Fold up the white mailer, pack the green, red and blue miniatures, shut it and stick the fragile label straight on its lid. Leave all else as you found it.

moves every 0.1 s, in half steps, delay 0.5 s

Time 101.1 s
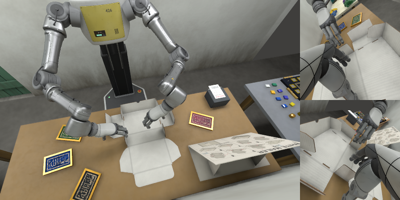C557 R449693320510599497597491524104t509490633i525612635m506612635r488614631e360645376 L504691341500600500592500540100t509509633i524390636m507396636r487398633e544651433

R534502512t502510500i500490500m500489500r500489500 L482496556501466498500
R530502509504502501500t502510500i500489500m500489500r500489500 L482498553500466500500
R526504509t502510500i500489500m500489500r500489500 L482498553502466501500
R515510506502500501500t502510500i500489500m500489500r500489500 L482496553503466500500
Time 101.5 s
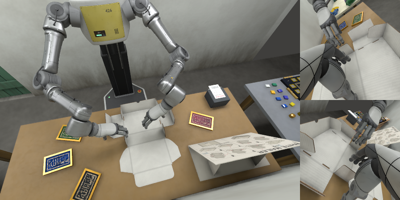C557 R450693320509600498597491524098t509494634i525607635m506610636r488611631e362645376 L503691343501600500589499546104t509510633i524390636m506388635r488387631e545653436

R505514503t502510500i500489500m500489500r500489500 L481496555504466498500
R499516502t502510500i500489500m500489500r500489500 L479496554503466500500
R498516503t501509500i500489500m500489500r500489500 L480498552501466498500
R499516504t501509500i500489500m500489500r500489500 L482502553501466498500
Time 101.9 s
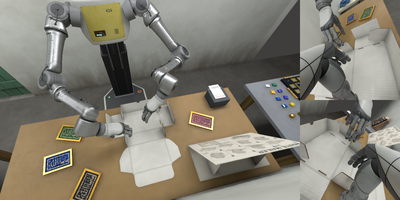C557 R457694322509600501597491523071t511507634i525593635m506596636r488597631e369644376 L500690355501600501574498567104t509510633i524390636m506387635r488387631e549660449

R500516503t501509501i500495500m500494500r500489500 L483510552503466500500
R500516503t501509501i500496500m500494500r500495500 L485524546504466498500
R499514502t500501499i500497499m500498499r500495500 L487536535502468497500
Rt500500499i500499500m500499500r500497500 L490546525501474498500
